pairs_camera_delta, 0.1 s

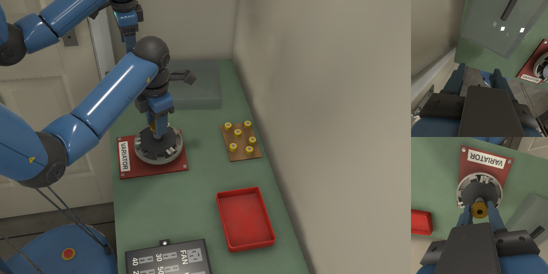R -122 -30 1056, -4 65 76, -56 -65 52, 35. L -216 -259 1184, -3 64 76, 33 73 -60, 60. Base. Camera 908, 3 -64 -76

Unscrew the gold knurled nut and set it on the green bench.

R: position x=+0 y=-4 z=-4 rotation rx=+0.0 ry=+0.1 rz=+0.1 grip=-34 | L: position x=+0 y=+0 z=+0 | base forward=+0 left=+0 turn_left=+0.0
